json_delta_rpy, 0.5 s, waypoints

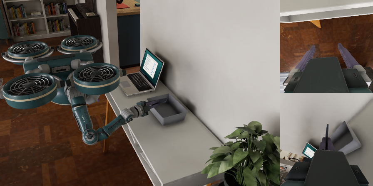R 465 -284 931, 94 33 -9, 7 -44 -90, 5. L 211 278 701, 0 0 -100, 0 -100 0, 80. Camera -89 -1411 1763, 31 79 -52, 93 -37 -1

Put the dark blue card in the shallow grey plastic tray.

{"right": {"position": {"x": 95.5, "y": 85.6, "z": 6.2}, "rotation": {"roll": -18.7, "pitch": 20.3, "yaw": 16.7}, "grip": 0.01}, "left": {"position": {"x": 0.1, "y": 0.0, "z": 0.0}, "rotation": {"roll": 0.0, "pitch": 0.1, "yaw": 0.0}}}
